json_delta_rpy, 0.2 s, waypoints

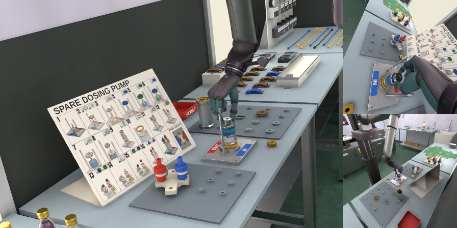R 487 2 913, -1 0 -100, 46 89 0, 11, tips 15 28 124, 15 66 125, 6 44 71, -10 40 64, -21 39 57. Base. Camera -12 1119 1369, 50 -80 -32, -86 -49 -13

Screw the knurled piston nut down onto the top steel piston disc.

{"arm": {"position": {"x": -0.9, "y": 2.4, "z": 0.5}, "rotation": {"roll": -1.9, "pitch": -4.6, "yaw": -19.9}, "grip": 0.00, "thumb": {"thumb_x": 1.5, "thumb_y": 11.6, "thumb_z": -2.5}, "index": {"index_x": 1.9, "index_y": -13.8, "index_z": -3.9}, "middle": {"middle_x": 0.0, "middle_y": 0.0, "middle_z": -3.0}, "ring": {"ring_x": 0.0, "ring_y": 0.0, "ring_z": -3.0}, "little": {"little_x": 1.0, "little_y": 1.0, "little_z": -3.0}}, "base": {"forward": 0.0, "left": -0.1, "turn_left": 0.0}}
